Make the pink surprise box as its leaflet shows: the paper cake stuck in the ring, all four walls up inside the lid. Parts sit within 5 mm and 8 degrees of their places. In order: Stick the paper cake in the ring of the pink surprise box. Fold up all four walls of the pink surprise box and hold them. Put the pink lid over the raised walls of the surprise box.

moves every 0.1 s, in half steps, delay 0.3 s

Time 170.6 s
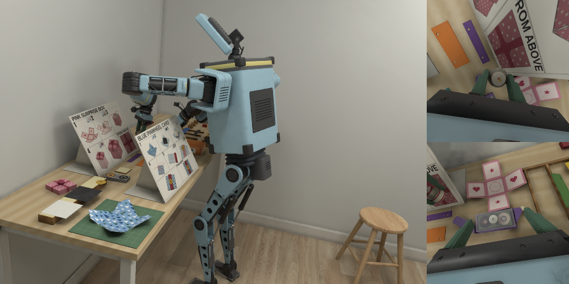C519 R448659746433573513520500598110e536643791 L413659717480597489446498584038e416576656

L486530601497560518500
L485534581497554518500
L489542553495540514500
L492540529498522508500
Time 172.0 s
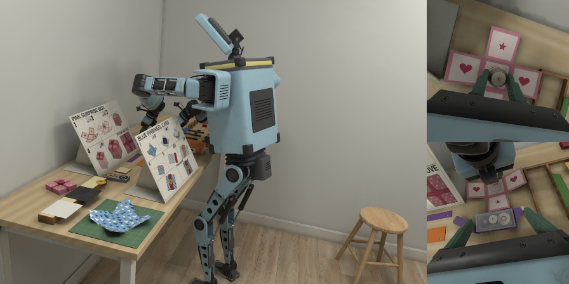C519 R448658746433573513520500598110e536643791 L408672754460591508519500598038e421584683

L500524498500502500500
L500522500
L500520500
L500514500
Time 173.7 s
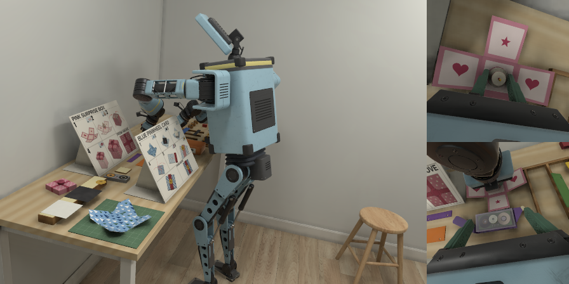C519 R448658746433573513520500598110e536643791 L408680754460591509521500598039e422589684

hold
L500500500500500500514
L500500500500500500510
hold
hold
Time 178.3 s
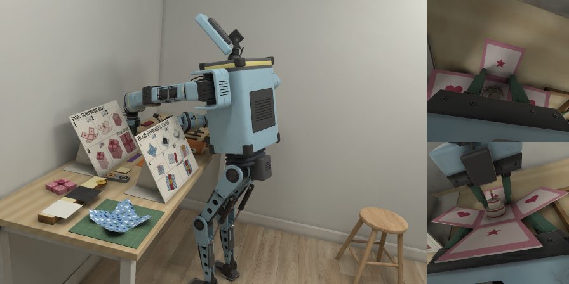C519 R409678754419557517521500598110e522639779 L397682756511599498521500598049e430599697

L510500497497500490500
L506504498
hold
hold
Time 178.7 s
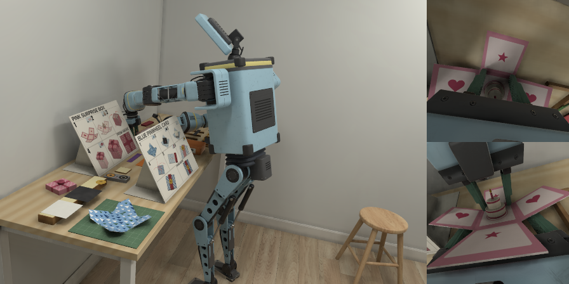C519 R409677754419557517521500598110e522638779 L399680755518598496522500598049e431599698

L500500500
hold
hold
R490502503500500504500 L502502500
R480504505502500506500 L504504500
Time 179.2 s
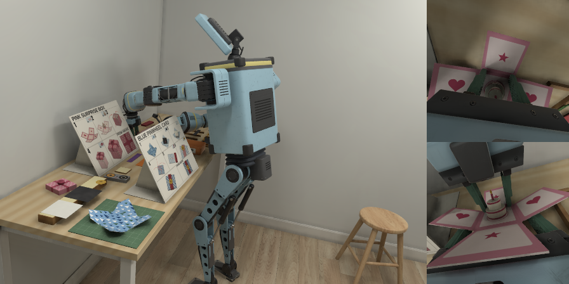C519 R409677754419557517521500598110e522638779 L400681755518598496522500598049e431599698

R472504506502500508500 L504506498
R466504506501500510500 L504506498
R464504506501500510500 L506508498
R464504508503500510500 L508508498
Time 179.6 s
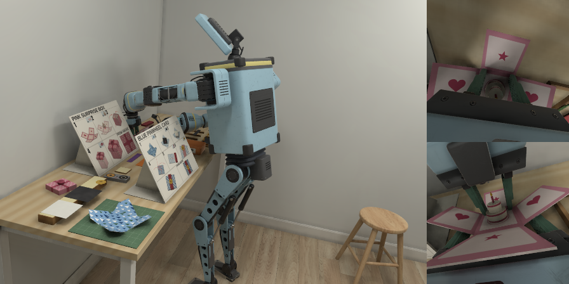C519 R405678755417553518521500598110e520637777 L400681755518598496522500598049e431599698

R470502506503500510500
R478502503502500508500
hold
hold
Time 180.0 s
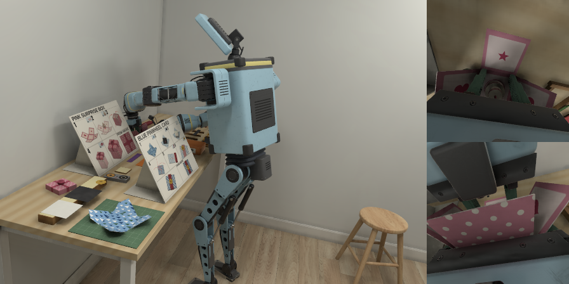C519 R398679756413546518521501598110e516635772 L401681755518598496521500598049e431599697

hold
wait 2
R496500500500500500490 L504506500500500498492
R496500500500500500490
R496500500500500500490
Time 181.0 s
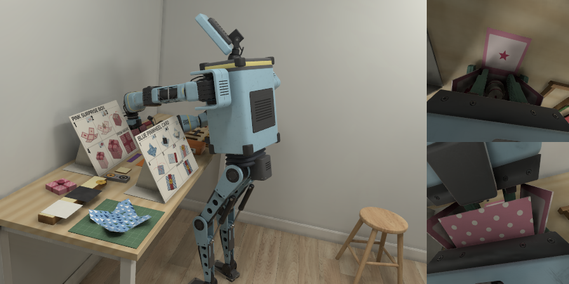C519 R397679756412545518521500598090e515634771 L401681754518598496521500598041e431600697

hold
L502500502
L498490502
L492470504e492476498
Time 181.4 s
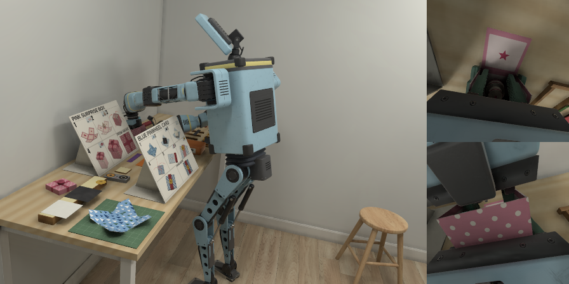C519 R397679757412545519521500598080e515635771 L401681754518598496521500598041e431600697

R500502500500500498508 L486450503e488464495
L488438501e485462489
L494436500
R504500500 L498436500
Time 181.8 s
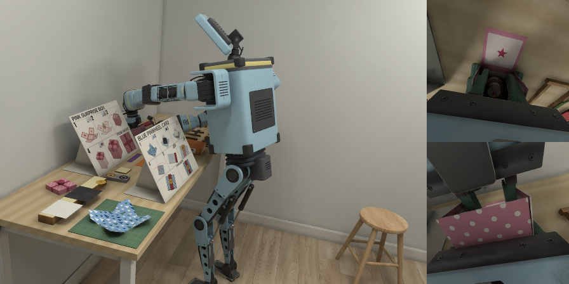C519 R396679756413545519521500598080e515634771 L399675755518598496521500598041e429595697

R508492498500500500490 L500436500
R516482497500498502509 L504436496500500502500
R528476496498494502490 L507440490500496504500
R534472496496486504505 L511442477500492504500e475454449
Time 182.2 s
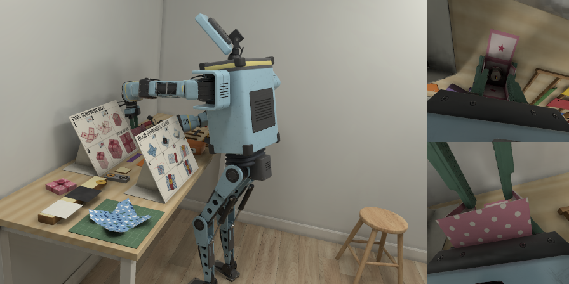C519 R397678756413545519521500598079e515635772 L398661755518598496521500598041e425587693

R524480497498486504500 L509462479500494504500
L504486492
L500500500500500498500
hold
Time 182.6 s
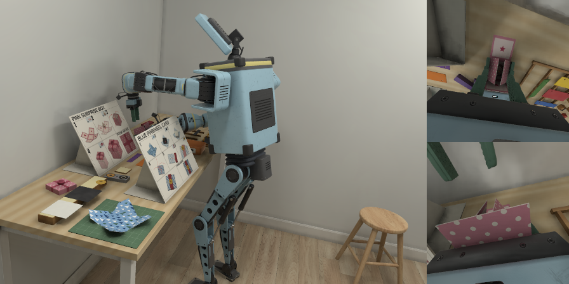C519 R403673755411543511513502599079e522638781 L400649752515599497517500598041e421578684

hold
hold
R502502500500500502500 L500518504500498498479
R502506500502500506500 L498538508500498496500
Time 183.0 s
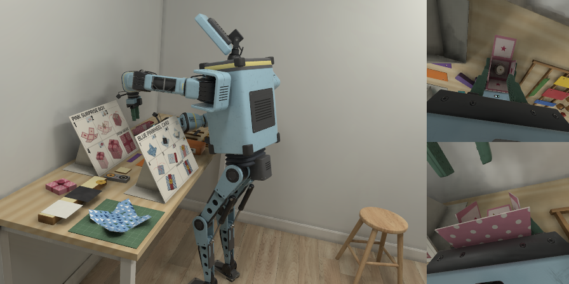C519 R403673755410543511513502599079e522638781 L400649752516599497517500598041e421579684

R502510502502500508500 L501554510500498492500
R502508500502500508500 L503560512500496492500
R502506500502500508500 L505564510498494492500
R502504500502500506500 L506562508498496492500
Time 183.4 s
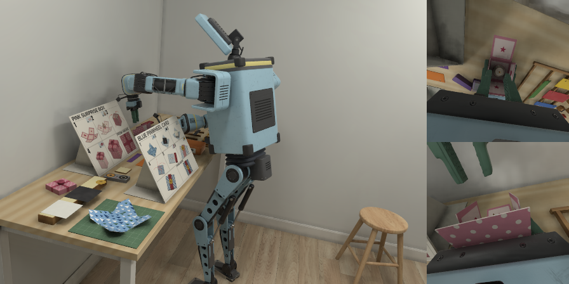C519 R403674755409540511513501599079e523639780 L400656753519598497516500599020e422584687

L510562503500498494500
R500502500 L514562501500498496500
L514554499500498498500
L514546499
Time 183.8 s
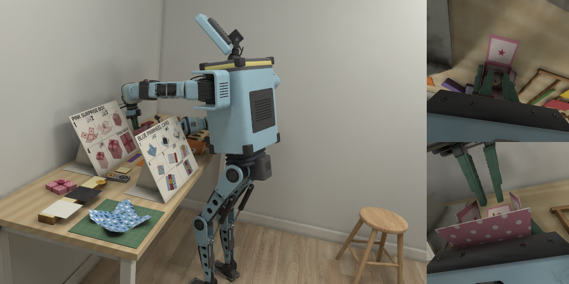C519 R404675755407536511512500599079e524641779 L402670755525597496513500599020e427594694

L512532499e504510502
L510522499
hold
hold
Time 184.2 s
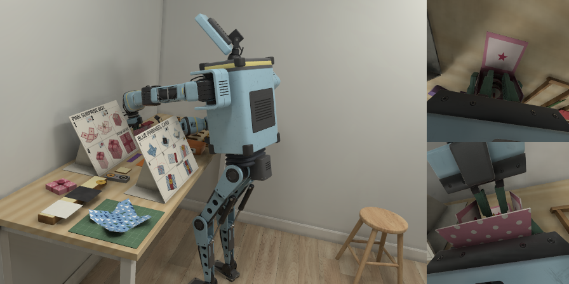C519 R404675755407536511512500599079e524641779 L405681754526597496512500599020e430599696

hold
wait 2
R500500500500500500510 L502502498500500504510
L504504498500500506500
R498504500500500496500 L506504498500500506500
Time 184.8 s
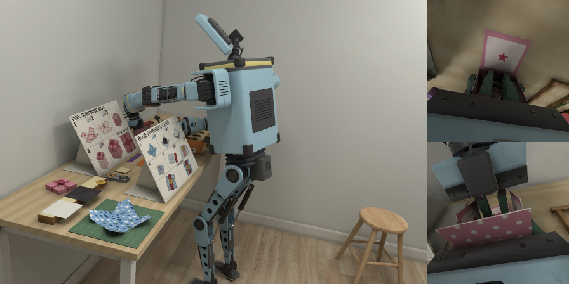C519 R404675755407536511512500599079e524641779 L406681754526597496512500599020e430599696

R496510500500500492500 L506504498502500506500
R492512500497500488500
R490514499497500486500
R492512500499500486500
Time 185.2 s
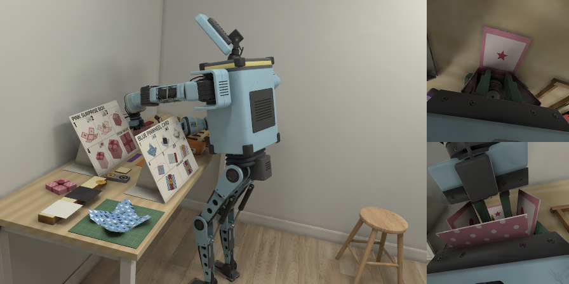C519 R404676755408538511512500599089e523640779 L406682754522598497513500599030e427598692

R496512500499500488500
hold
hold
R496508504
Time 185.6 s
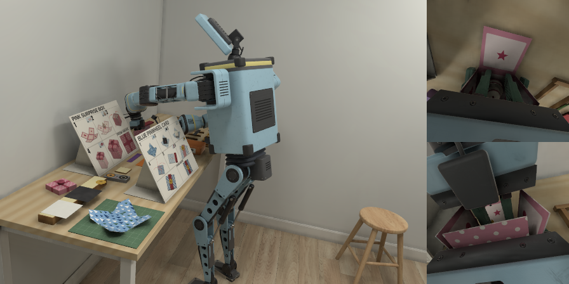C519 R402677755412546511512500599089e520637779 L407681754520598498513500599030e427598692

hold
hold
R496506502500500498490
R498504502
R498504502
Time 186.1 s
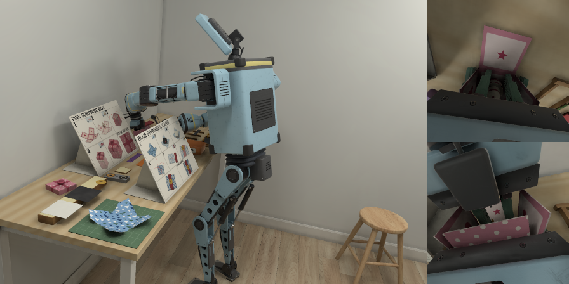C519 R402678755413547511512500599089e519637779 L407682754520598498513500599030e427598692

R498504504500502500497
hold
hold
L498492500
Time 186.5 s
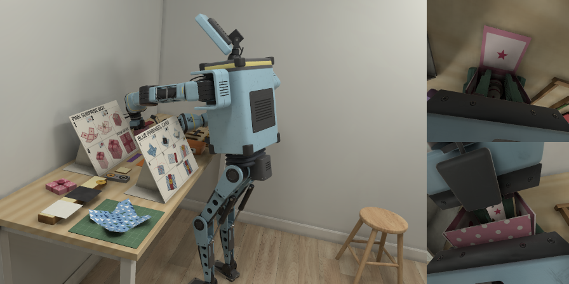C519 R402678755413548511512500599079e519637779 L406681754521598498513500599030e427598692

L492480498
L484460501500500500500
R500504502500500500500 L482446503
R500504502 L486436503
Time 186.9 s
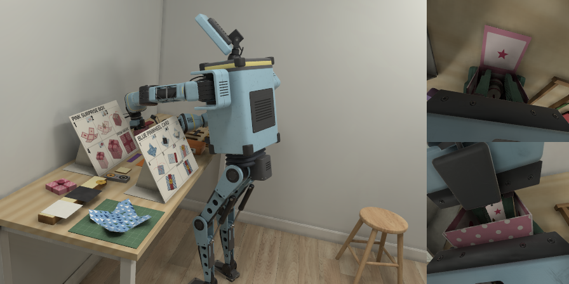C519 R402678755413548511513500599079e519637779 L406680754521598497513500599030e427597691

R500502502 L492434500
R504498502 L496432500e487456489
R512490501 L500434500
R524480497498492500500 L504442496
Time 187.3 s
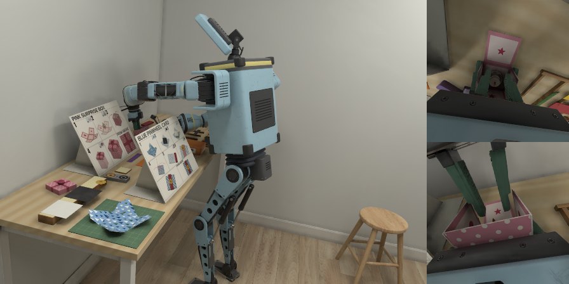C519 R402678755413548511512500599079e519637779 L403666754521598497513500599030e424590689

R540476492498480502500 L509454489498498500500
R558472490498468504500 L517454477496490506500
R572466492496456508500 L526454460495482510500
R580452497495448512500 L535464448495476510500e480456429
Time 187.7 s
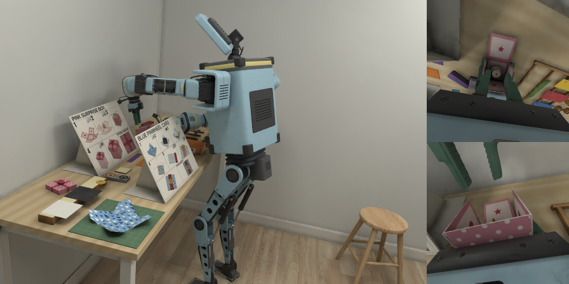C519 R407674754412547505506501600079e524638786 L404653753520598497512500599030e421582685

R580440501493444516500 L539482442495474510500
R572428506491444523500 L536500440496474508500
R561422510490446527500 L533514442498474506500
R547426511487452525500 L529526446500478504500
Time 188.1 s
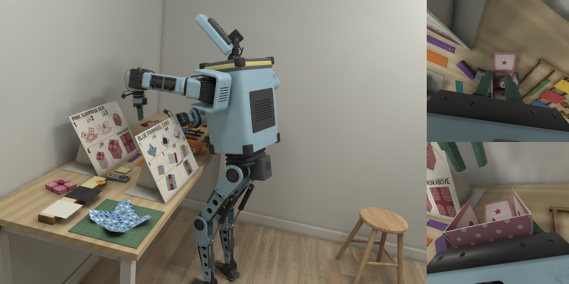C519 R424664754413540471470503595079e536630811 L411645743512599496495504600030e417573671

R533432512487460523500 L523532453502482502500
R521450509491472519500 L518532463500490500500
R510468505495484510500 L513524475500496500500e501502482
R504484504498492504500 L507512488
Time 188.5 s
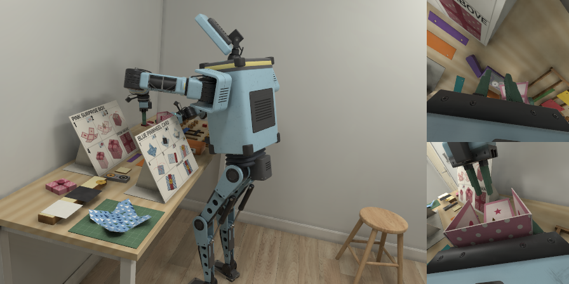C519 R435649756423521440439502579079e541615826 L417650731509600499478503598030e416574658

hold
hold
hold
hold
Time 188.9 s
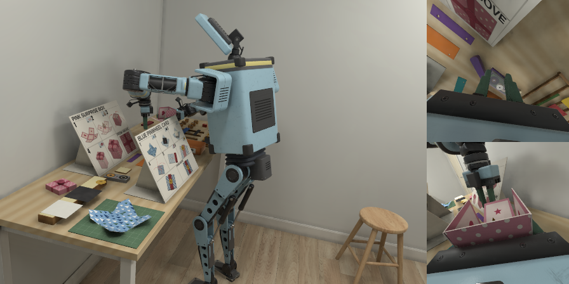C519 R437644757427516433433501574079e541611828 L419653727508600499476503597030e416574655

hold
B500501501
B499504502
B499507505
B498511508
B497515511
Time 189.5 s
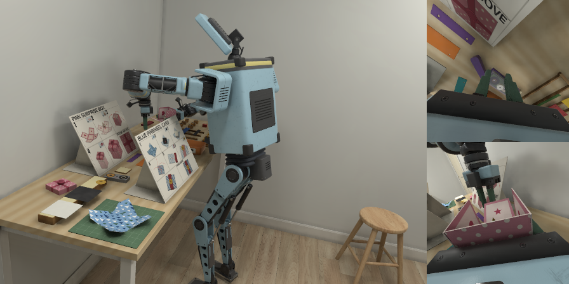C519 R436644756427515433432501574079e541611827 L419653727508600499476503597030e416574654

B496519513
B495522515
B495525517
B494528520
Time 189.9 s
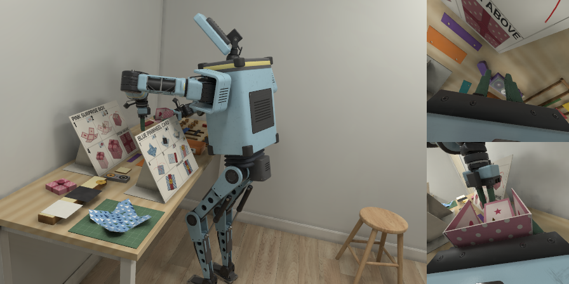C519 R432644747429516431430501571079e534611821 L415653717508600499473503596030e415574644

B494531521
B493533522
B493534524
B492535525
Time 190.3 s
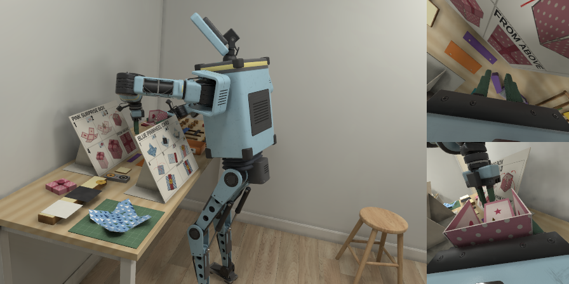C519 R425644729434516427426501567079e522611809 L410653698509600500467503594030e414574625

B492536526
B492537526
R500500500 B492538526
B492538526
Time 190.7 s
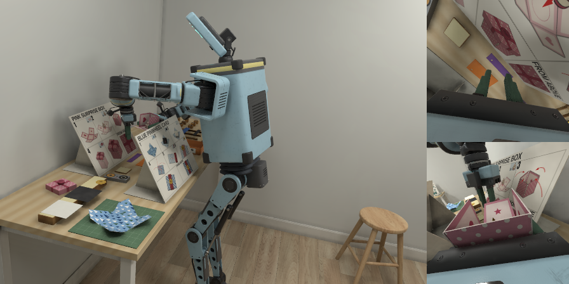C519 R417644705439516422421501561079e508611792 L405653673509600501460503592030e414574601

B492537526
B493535525
B493534524
B493532522
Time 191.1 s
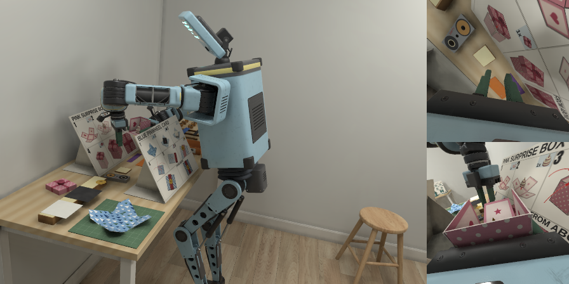C519 R411644679446516417416501555079e495611773 L401653646509600501453503588030e416574575

B494530521
B494527519
B495525518
B496522515
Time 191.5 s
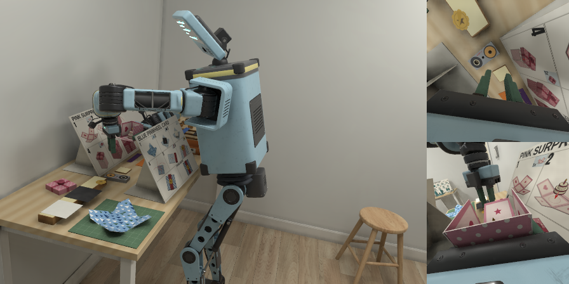C519 R407644656452516414413500549079e484611756 L400653623508600502447503585030e420574553

B496519513
B497515510
B498511508
B499507505
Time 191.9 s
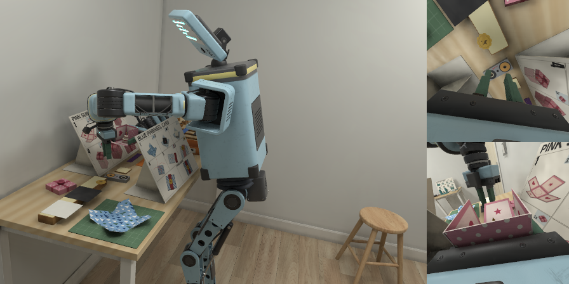C519 R405644640456516412410501545079e478611744 L400653606508600502443503582030e423574538

hold
hold
hold
hold
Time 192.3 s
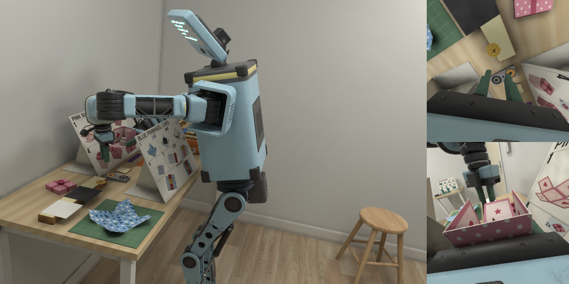C519 R405644635458516411410500543079e475611740 L400653601508600503442503581030e424574533

hold
L477508488499496502516
L448514478499492502500
L424518468499488504500
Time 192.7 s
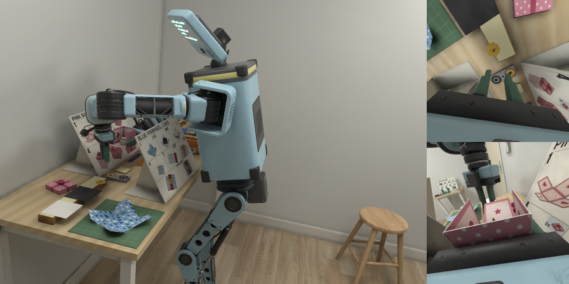C519 R405644635457516411410501543079e475611740 L400653601508600502442503581030e424574533

L408518460498484506500
L395516454498482506500e493510521
L389512452498482506500e489510532
L397514455497484508500
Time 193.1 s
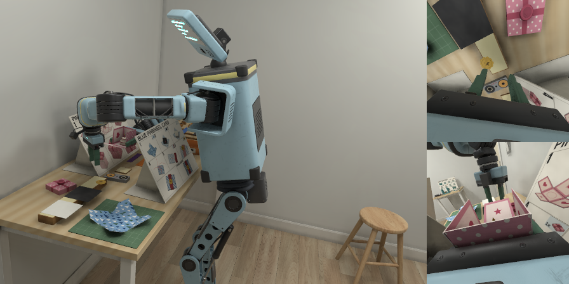C519 R405644635457516411410501543079e475611740 L384657594506600502434502575046e424577534

L413522462498486506500
L446530478499488504500
L476534490499492504500
L491522497
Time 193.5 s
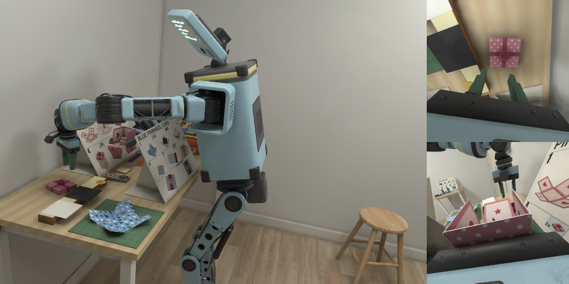C519 R405644635457516411410501543079e475611740 L362661585502600501426501567046e421581542

L498506499
hold
hold
hold
